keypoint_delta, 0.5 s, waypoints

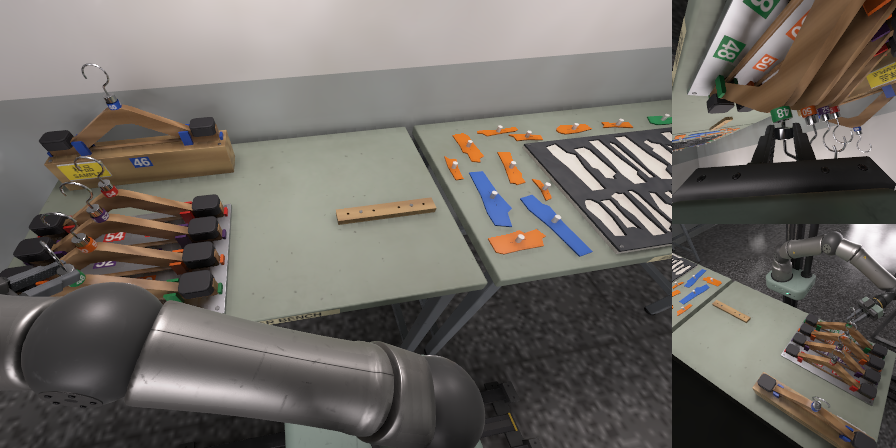R -474 461 253, 36 48 80, -85 -19 49, 24. Base. Camera 626, 0 79 62, 100 0 0

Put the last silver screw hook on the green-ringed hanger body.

R486516498500467515539482492 B500500500
